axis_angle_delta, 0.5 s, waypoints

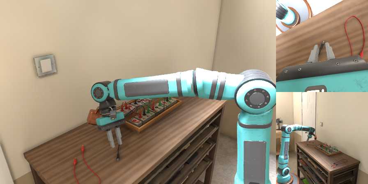R 463 401 81, -40 1 -92, -5 100 3, 24. Base. Camera -187 695 632, 77 -48 -41, -54 -84 -1

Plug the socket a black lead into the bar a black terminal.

position: 1.0 -1.0 -2.2; rotation: -0.01 0.12 -0.99 32.0
base: 0.0 0.0 0.0
